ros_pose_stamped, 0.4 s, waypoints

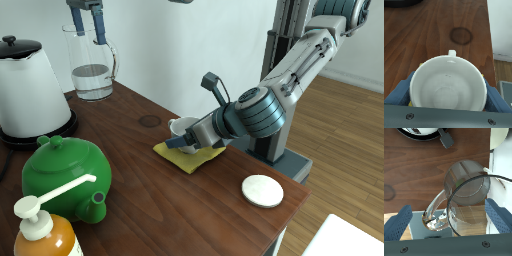R 657 -220 198, 0 0 -100, 0 -100 0, 110. L 643 145 43, 8 -81 -59, -99 -10 0, 85. Camera 982 500 392, -59 -58 -56, -71 71 1
right_pose: {position: {x: 0.6568, y: -0.2201, z: 0.1976}, orientation: {x: 1.000, y: 0.001, z: -0.001, w: 0.001}}
right_gripper: {position: 0.1100}
left_pose: {position: {x: 0.6431, y: 0.1447, z: 0.0428}, orientation: {x: 0.661, y: -0.597, z: 0.338, w: 0.304}}
left_gripper: {position: 0.0854}

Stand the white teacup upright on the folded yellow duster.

right_pose: {position: {x: 0.6565, y: -0.2201, z: 0.1978}, orientation: {x: 1.000, y: 0.001, z: 0.000, w: 0.000}}
left_pose: {position: {x: 0.6432, y: 0.1454, z: 0.0432}, orientation: {x: 0.661, y: -0.597, z: 0.338, w: 0.304}}
left_gripper: {position: 0.1100}
